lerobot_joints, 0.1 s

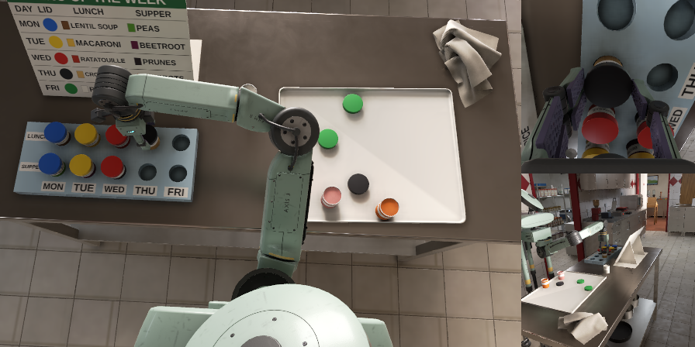R joints 12 111 -81 96 -68 96 -11, 612 320 92, 0 0 -100, -99 -14 0, 52. Torso joints 618. Base. Camera 236 6 1129, 27 2 -96, 6 -100 -1
{"j1.pos": 11.9, "j2.pos": 110.5, "j3.pos": -81.3, "j4.pos": 96.3, "j5.pos": -68.5, "j6.pos": 95.8, "j7.pos": -10.9, "grip.pos": 43, "t1.pos": 618.3, "forward.pos": 0.0, "left.pos": 0.0, "turn_left.pos": 0.0}

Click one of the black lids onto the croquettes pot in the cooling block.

{"j1.pos": 12.1, "j2.pos": 109.9, "j3.pos": -82.0, "j4.pos": 97.1, "j5.pos": -69.1, "j6.pos": 94.9, "j7.pos": -10.6, "grip.pos": 33, "t1.pos": 618.4, "forward.pos": 0.1, "left.pos": 0.0, "turn_left.pos": 0.0}
